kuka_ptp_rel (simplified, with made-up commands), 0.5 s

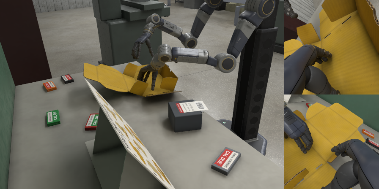R joints 19 32 -19 90 39 -81 -10, 560 -126 920, 0 31 -95, 91 39 13, 96, tips 15 -13 123, 22 103 125, 5 102 126, -13 107 122, -28 104 102. L joints 5 38 -20 63 43 -72 -71, 592 57 814, 23 3 -97, -23 97 -3, 94, tips 10 7 124, 21 -103 125, 4 -100 125, -13 -102 122, -28 -100 105. Torso joints 575. Base. Camera 896 1225 1380, -19 -87 -46, -97 25 -6

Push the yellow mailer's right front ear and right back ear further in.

R: PTP_REL {A1 0.08, A2 -0.08, A3 -0.12, A4 0.13, A5 0.39, A6 0.01, A7 -1.27}
R: SET_index({index_x -1.4, index_y -0.4, index_z 0.8})
R: SET_middle({middle_x 0.4, middle_y 0.7, middle_z -0.3})
L: GRIP(78.0)
L: SET_thumb({thumb_x 0.1, thumb_y -7.8, thumb_z 1.3})
L: SET_index({index_x -0.4, index_y 4.4, index_z 1.6})
L: SET_middle({middle_x 0.0, middle_y 1.7, middle_z -0.4})
